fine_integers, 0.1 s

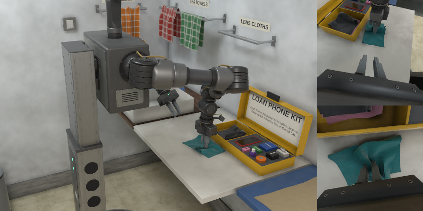R 448 -134 797, 0 1 -100, 16 -99 -1, 10. L 400 72 894, 25 -67 -70, -97 -21 -14, 20. Base. Camera -403 -1389 1648, 39 83 -39, 90 -43 1
44778,-13440,79680,-31228,-2505,-9,1049,39968,7190,89388,19757,-16854,9452,1987,0,0,0

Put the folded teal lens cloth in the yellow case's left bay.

44796,-13435,80173,-31231,-2488,-5,569,39963,7197,89388,19757,-16854,9454,1987,0,0,0
